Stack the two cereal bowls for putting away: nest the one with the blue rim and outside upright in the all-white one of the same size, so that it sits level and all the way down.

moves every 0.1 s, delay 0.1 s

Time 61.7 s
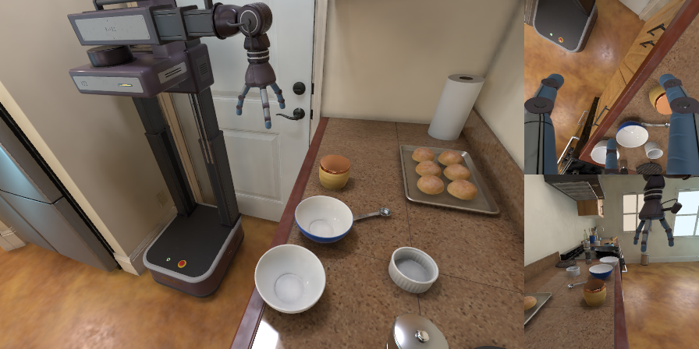C537 R497573425500600500594500466142t500418647i571541647m429541647e474511435

hold
R501500498500502499500t500506500i495497500m505497500
R502500495499506498500t500512500i490494500m510494500
R505500488499514495500t500511500i490494500m510494500
R508499481498524491500t500509499i491495499m509495499
R510498472498534487500t500506500i491495500m509495500
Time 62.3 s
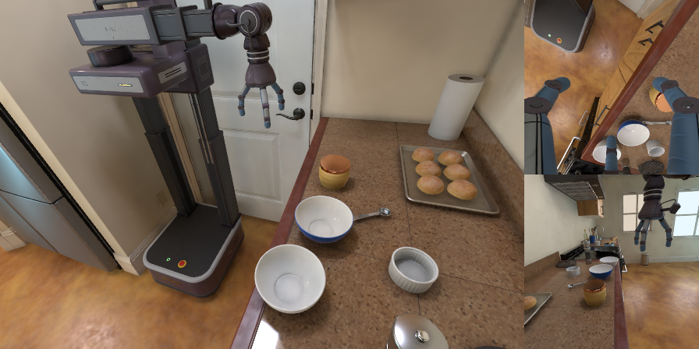C537 R497573423501600499592498461126t500429647i561535647m439535647e474511434

R512496465498542483500t500505500i490495500m510495500
R513494460499547480500t500506500i490494500m510494500
R513492457500549478500t500507500i490494500m510494500
R512489455502550477500t500508500i490494500m510494500
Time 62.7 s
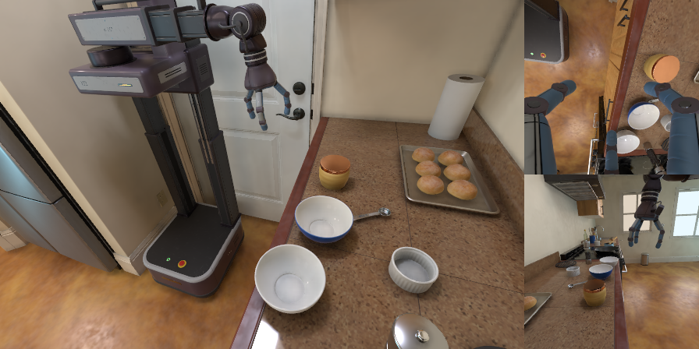C537 R501572414515599494570485430104t500437647i550529647m450529647e469511430

R511487454504550476500t500508500i490494500m510494500
R509485454505550475500t500508500i490494500m510494500
R508483454507549474500t500508500i490494500m510494500
R505481454508548473500t500508500i489494500m511494500
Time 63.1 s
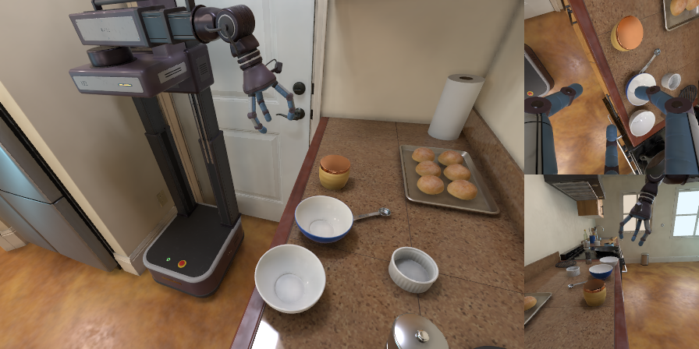C537 R505568400532593484522476405079t500447647i538522647m462522647e463511423

R503479454509547471500t500511500i490494500m510494500
R501477453511546470500t500512500i495497500m505497500
R499476453512545469500t500512500i496498500m504498500
R497474453513543468500t500509500i499499500m501499500
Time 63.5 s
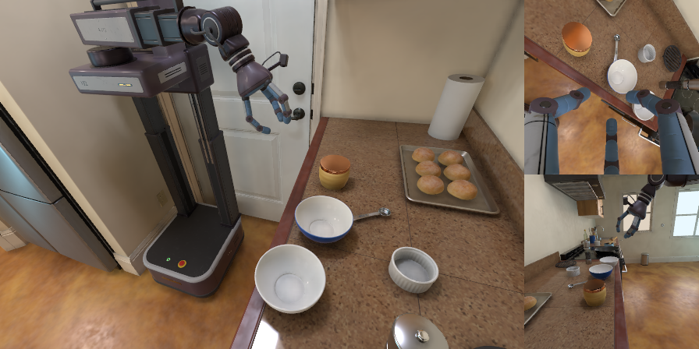C537 R506562385548582470463489408052t500461647i527516647m473516647e455511417

R495472454514542466500t500506498i490494496m510494496
R492470454515541465500t500502500i499500500m501500500
R490468455516539463500t500504499i496498499m504498499
R488469458515535465500t500510497i491495496m509495496
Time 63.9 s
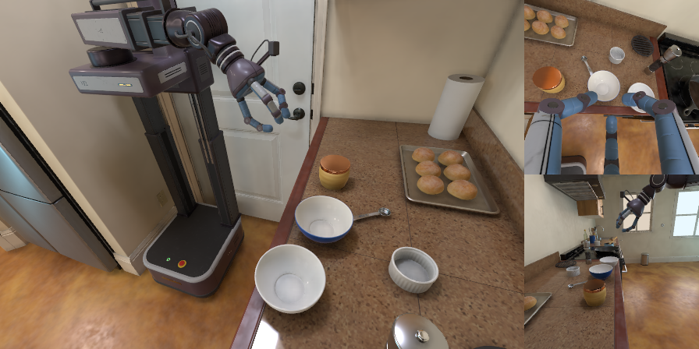C537 R505553370559569457429519433039t500468646i522513646m478513646e449511412

R488472464514530468500t500500501i501501500m499501500
R490478472511523475500t500498502i506503502m494503502
R492483480508516481500t500496502
R495489487504510488500
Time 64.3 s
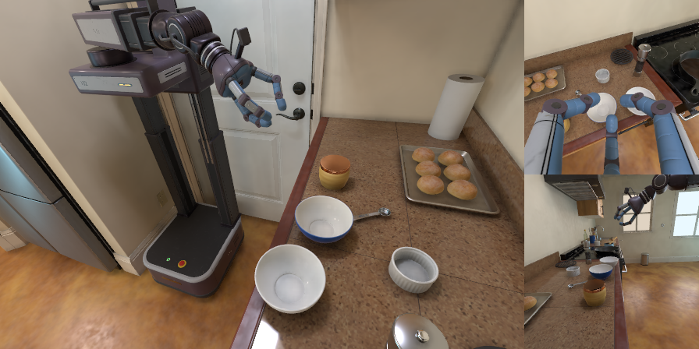C537 R502545360564556447423551461039t500471647i523513646m477513646e444511409

hold
hold
R500499500500501499500
R500500500
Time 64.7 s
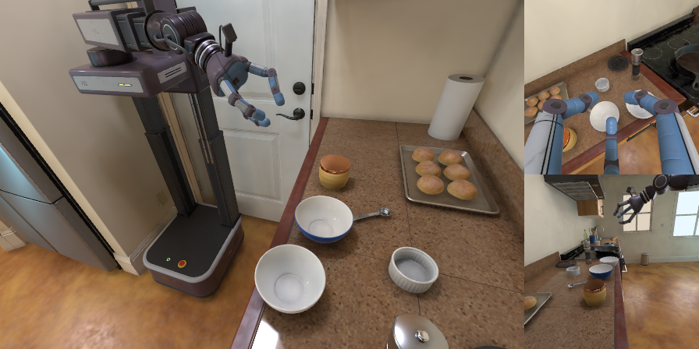C537 R501543357565552444425558467043t500470647i526515647m475515647e443511409

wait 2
R500501500
R500505500e500505500
R500510500e500510500
R500516500e500516500
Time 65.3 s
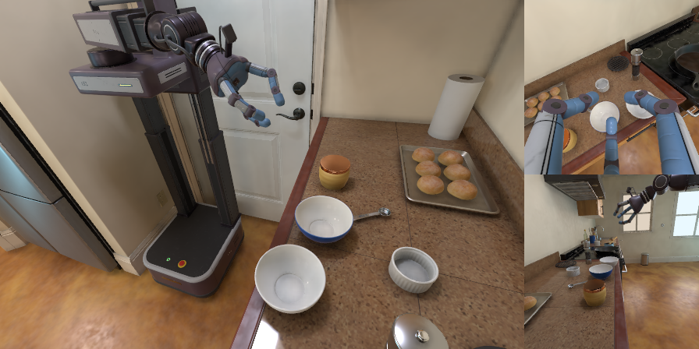C537 R501544357565552444425558467043t500470647i526515647m474515647e443512409

R500522500e500522500
R500528500e500527500
R500534500e501530499
R500539500e502532498
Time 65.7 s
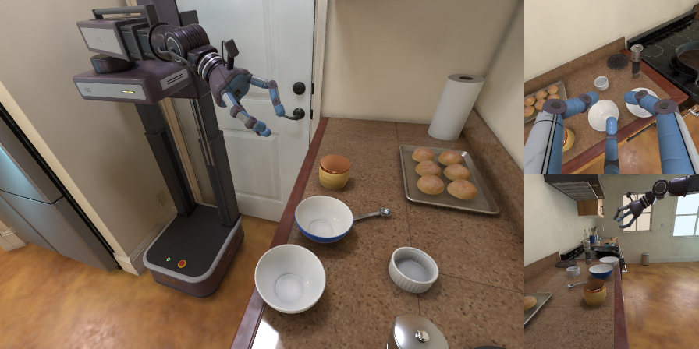C537 R501550357565552444425558467043t500470647i526515647m474515647e443517409

R500539500e502533498
R499539500e501533499
R499537500e500533499
R499536500e500533500
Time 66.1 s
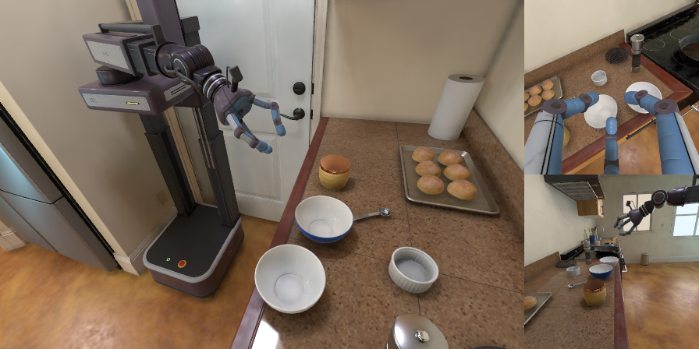C537 R501561357564553445425557468043t500470647i526515647m474515647e443527408

R500535500e500533500
R500537500e501533500
R500537500e501533500
R500537500e501533499
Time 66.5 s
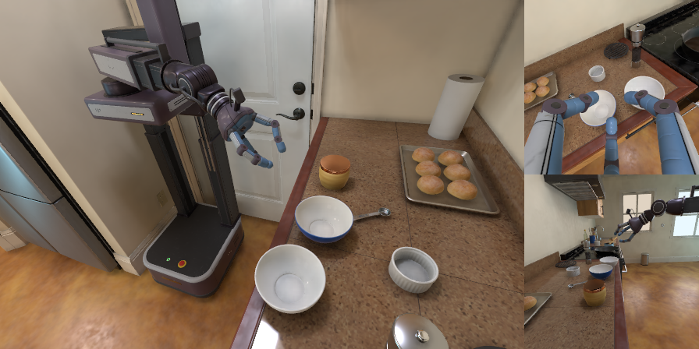C537 R501572357564553445424557468043t500470647i526515647m474515647e443539408

R500536500e500533500
R500536500e500533500
R500535500e500533500
R500535500e500533500
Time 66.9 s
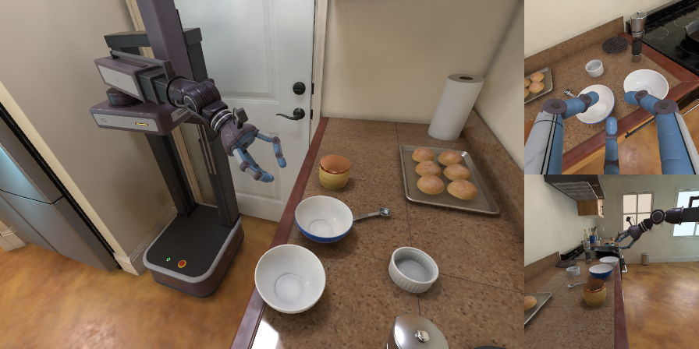C537 R501581357564554445424557468043t500470647i526515647m474515647e443547408

R500536500e500533500
R500536500e500533500
R500536500e500533500
R500535500e500533500
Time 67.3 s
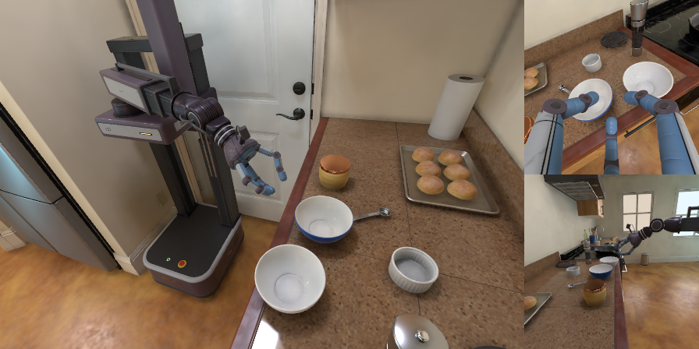C537 R501592357564553445424557468043t500470647i526515647m474515647e443559408

R500536500e500533500
R499536500e500533500
R499535500e500533500
R499532500e499533501
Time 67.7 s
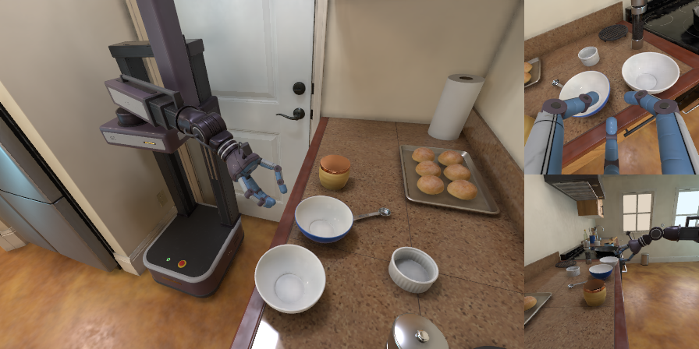C537 R501602357564553445425557468043t500470647i526515647m474515647e443569408

R500528500e498531501
R500522500e499525501
R500515500e499516501
hold
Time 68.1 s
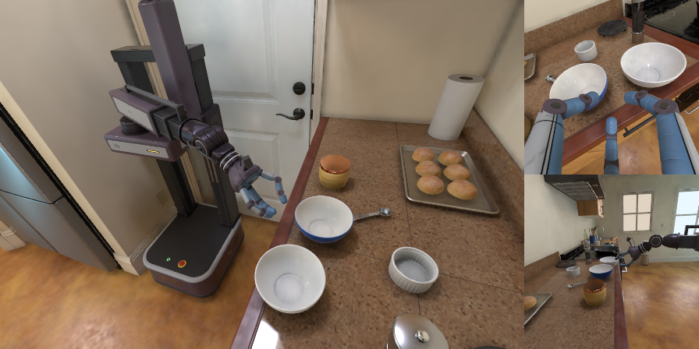C537 R501609357565552444425558467043t500470647i526515647m474515647e443578409

hold
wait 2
R505503498501500501500
R511506495502500503500
R517509492504500504500
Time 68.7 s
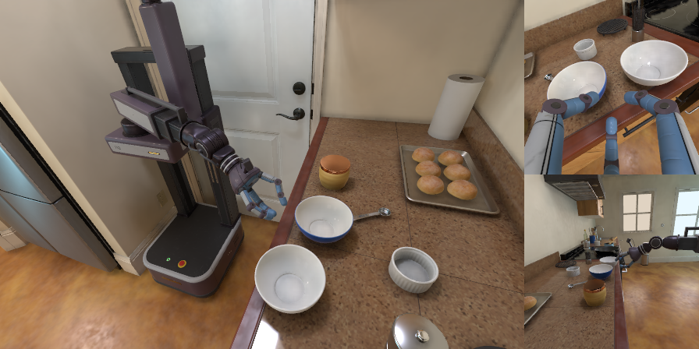C537 R501610357565552444425558467043t500470647i526515647m474515647e444578408

R520512491504500505500
R522513491505500506500
R522514492505500507500
R522514494506500507500
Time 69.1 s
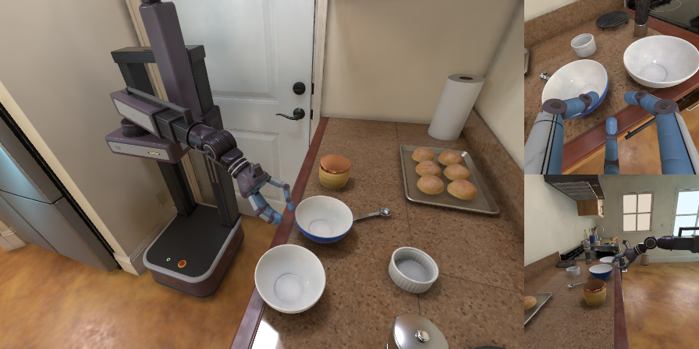C537 R506613355562557446423556469043t500470647i526515647m474515647e449578405

R520514496506500507500
R517513499506500506500
R514511500505500505500
R509507501503500504500
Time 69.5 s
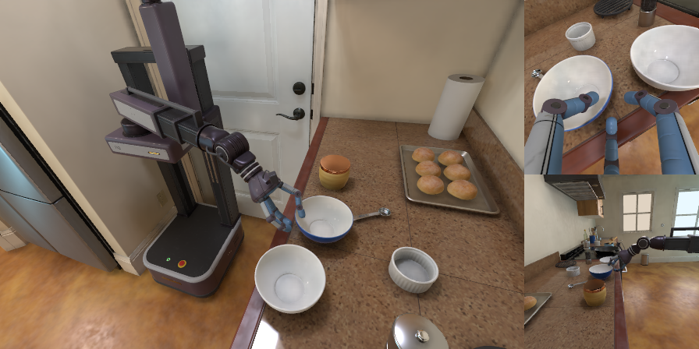C537 R513618353558565450419552473043t500470647i526515647m474515647e459578400

hold
hold
hold
hold
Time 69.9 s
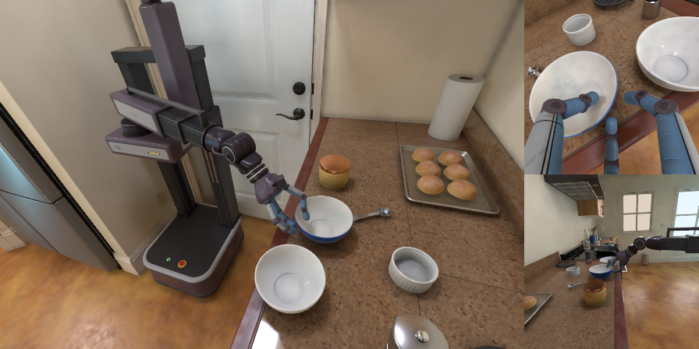C537 R514620353556567451417550474043t500470647i526515647m474515647e461578400

Rt500505500i495498500m505498500
hold
Rt500505500i495497500m505497500
Rt500505500i495497500m505497500
Rt500505500i496497500m504497500
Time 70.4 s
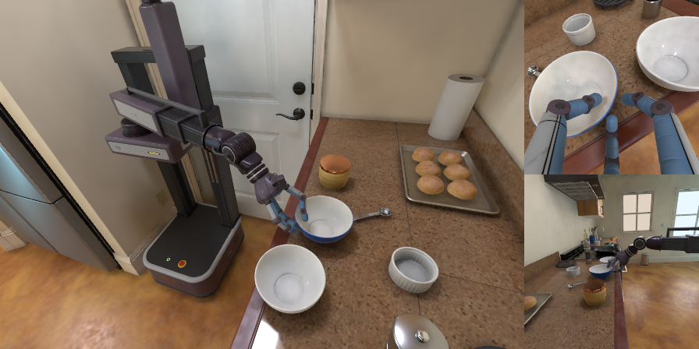C537 R514620353556567451417550474032t500476647i521512647m479512647e461578400

Rt500505500i495497500m505497500
Rt500505500i495497500m501499500
Rt500505500i495497500m500500499
Rt500505500i495497500
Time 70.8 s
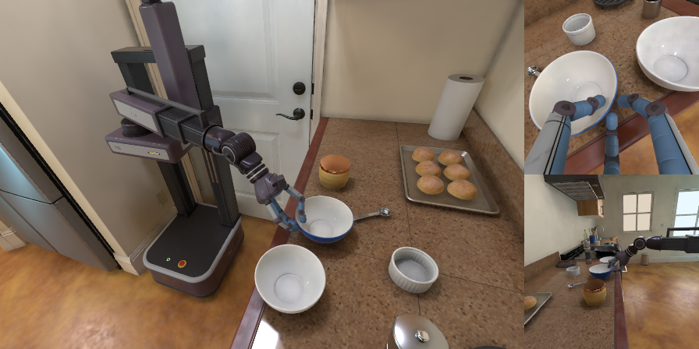C537 R514620353556567451417550474022t500482647i515509647m482511647e461578400

Rt500505500i495497500
R500500500t500505500i495497500
Rt500505500i495497500
Rt500501500i495497500
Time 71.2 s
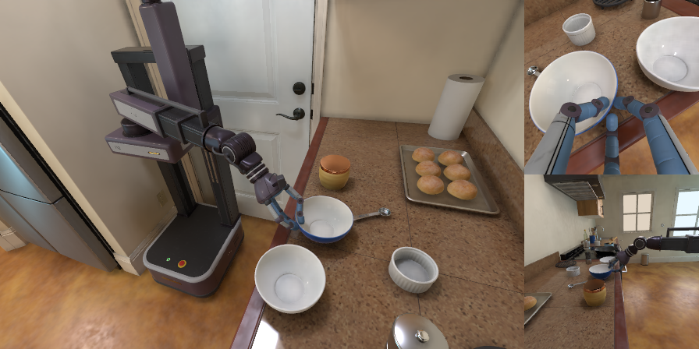C537 R514620353556567451417550474013t500488647i509505647m481512647e461578400

Ri495497499
Rt500510495i489493493m511493495
Rt500519489i480488483m522486487
Rt500522486i478486480m524485484
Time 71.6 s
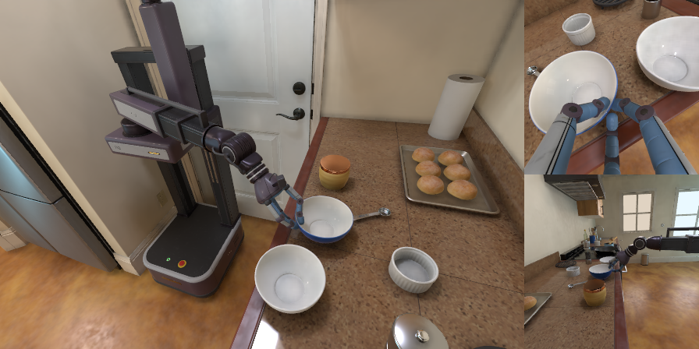C537 R514620353556567451417550474007t500489647i504504646m485511645e461578400

Rt500523486i481485483m516486489
Rt500525483i480484481m517485487
Ri481483481
Rm516484487
Ri481482481
hold
Rt500524484i482481481m515483487
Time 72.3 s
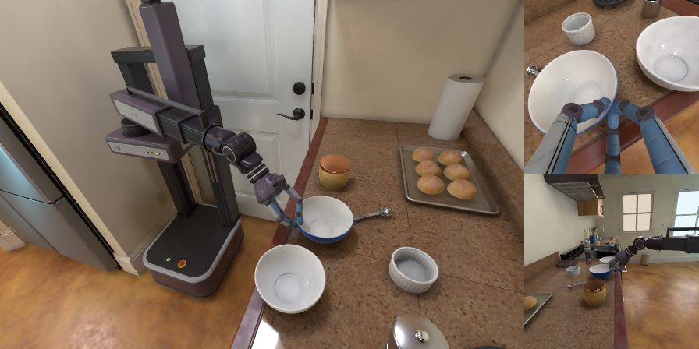C537 R514620353555568451417549474002t500490646i501503644m490509643e461578400

hold
R500497500
R500491500i483481482m514483488e499492499
R500482500e499483500
R500471500e498475501
R499463500t500525483i484480482m513483488e497470502
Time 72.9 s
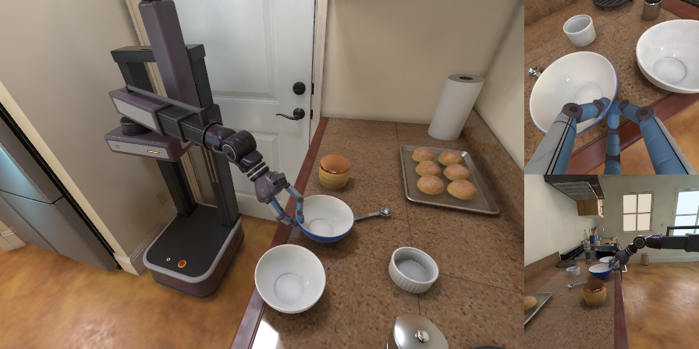C537 R515616353555568451417549474002t500490646i501503644m490509643e461575400

R499460500e496468502
R499460500e496467502
R499461500t500526483i485480483m512482489e497467501
R500465500e499467500
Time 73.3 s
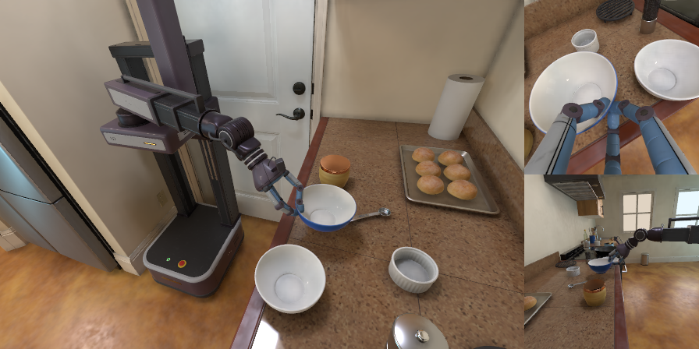C537 R514606353556566451418550473002t500490646i501503644m490509643e461565400

R500473501502500500500e501471499
Rt500526482i486479484m511482490
hold
hold
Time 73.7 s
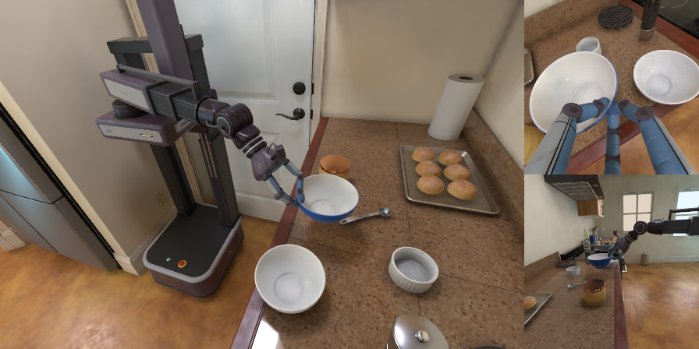C537 R515599353556567452417550474002t500489647i501503644m490508643e461558400

R499498500500500499500i487479484m510482490
hold
Ri488479485m509482491
hold
R499499499
R497499496t500527481i489478485m508482491
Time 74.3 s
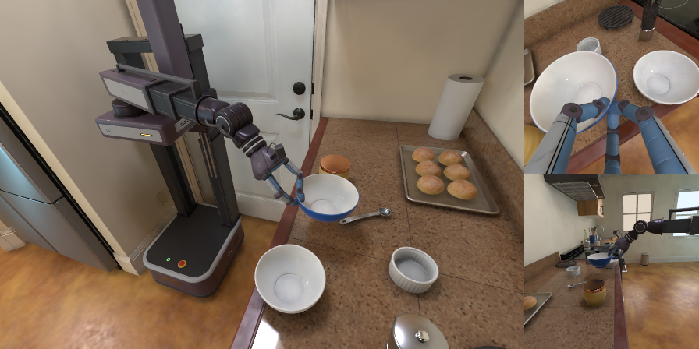C537 R514599353556567451417550474002t500489647i501503644m490508643e461558400

R492499489500501500500
R486499480499502500500
R479499470499504500500m507482492
R472499460499506500500
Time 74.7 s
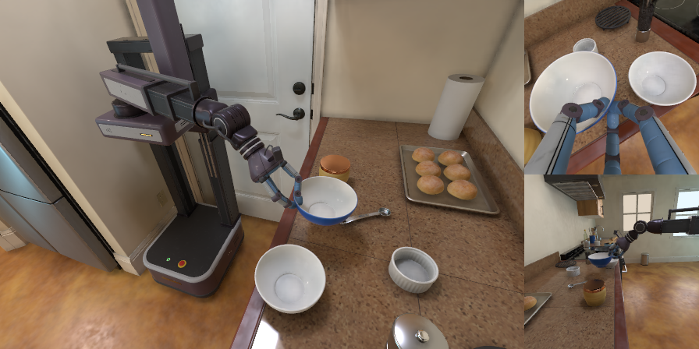C537 R512599350555567451417549475002t500489647i502502644m490508643e460558398

R467499452499507500500t500528480i490479486m506482492
R464499448499508500500
R463499446499508500500
R464499448500509500500
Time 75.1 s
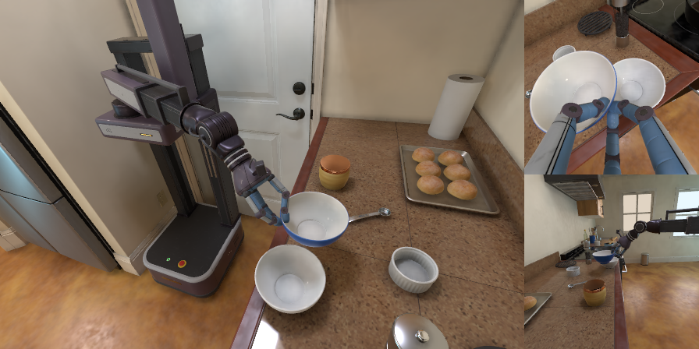C537 R502599336551568447415548480002t500489647i502502644m490508643e455558389

R466499451500508500500
R471499458500507499500i490480486m505481492
R476499466500506499500
R483499476
